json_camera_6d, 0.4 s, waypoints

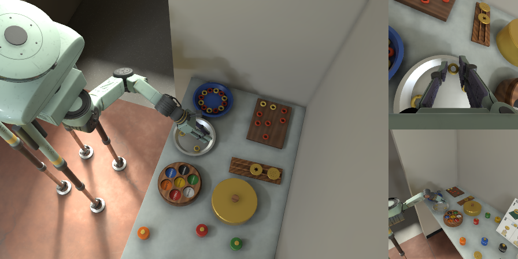R 51 26 1569, 67 49 56, -5 78 -63, 25. Base. Camera 1473, 1 -44 -90
{"arm": {"position": [0.051, 0.026, 1.569], "rotation": [0.740, -0.393, -0.546, -0.048, 0.778, -0.626], "gripper": 0.025}, "base": [0.000, 0.000, 0.000]}

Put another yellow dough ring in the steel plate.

{"arm": {"position": [0.050, 0.031, 1.581], "rotation": [0.743, -0.392, -0.543, -0.048, 0.778, -0.627], "gripper": 0.025}, "base": [0.000, 0.000, 0.000]}
